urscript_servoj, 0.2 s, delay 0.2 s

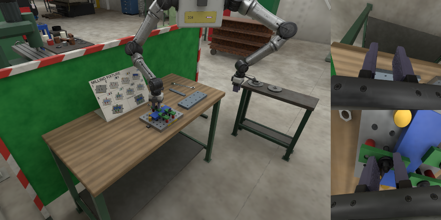R joints 7 40 -46 89 34 -67 49, 342 -304 964, 0 -1 -100, 23 97 -1, 26. L joints 55 54 -123 115 34 -52 -39, 249 279 1040, 0 0 -100, 79 -62 0, 28. Torso joints 728. Base. Camera 1514 -259 1739, -82 1 -57, 2 100 -1
servoj([0.1165, 0.6953, -0.8032, 1.5494, 0.5978, -1.1699, 0.8605]) # right
rq_move(185) # right
servoj([0.9574, 0.9372, -2.1447, 2.0081, 0.5852, -0.9153, -0.6817]) # left
rq_move(179) # left
set_torso([0.728])
set_base([0.000, 0.000, 0.0000])

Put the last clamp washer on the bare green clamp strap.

servoj([0.1177, 0.6937, -0.8036, 1.5464, 0.5976, -1.1684, 0.8594]) # right
rq_move(145) # right
